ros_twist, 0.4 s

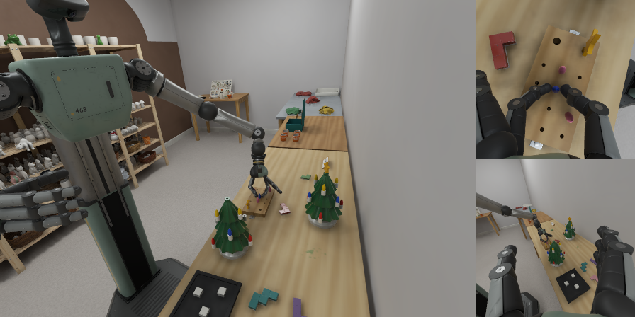R 534 -280 492, 22 97 -11, 97 -23 -3, 126, tips 0 -75 145, 23 74 147, 0 74 147, -23 74 147. L 533 428 40, 26 -49 -83, -89 -47 0, 13, tips 0 17 145, 23 -102 129, 0 -14 147, -23 -103 129. Base. Camera 1010 -387 688, -53 73 -42, 83 55 -9

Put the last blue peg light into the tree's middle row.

right_twist: {linear: {x: 0.000, y: 0.000, z: 0.000}, angular: {x: 0.00, y: 0.00, z: 0.00}}
right_gripper: {position: 0.126}
right_thumb: {thumb_x: 0.000, thumb_y: 0.000, thumb_z: 0.000}
right_index: {index_x: 0.000, index_y: 0.000, index_z: 0.000}
right_middle: {middle_x: 0.000, middle_y: 0.000, middle_z: 0.000}
right_ring: {ring_x: 0.000, ring_y: 0.000, ring_z: 0.000}
left_twist: {linear: {x: 0.001, y: -0.002, z: 0.002}, angular: {x: 0.00, y: 0.00, z: 0.00}}
left_gripper: {position: 0.000}
left_thumb: {thumb_x: 0.000, thumb_y: -0.006, thumb_z: 0.000}
left_index: {index_x: 0.000, index_y: 0.000, index_z: 0.000}
left_middle: {middle_x: 0.000, middle_y: 0.013, middle_z: -0.004}
left_ring: {ring_x: 0.000, ring_y: 0.000, ring_z: 0.000}
cmd_vel: {linear: {x: 0.000, y: 0.000}, angular: {z: 0.000}}
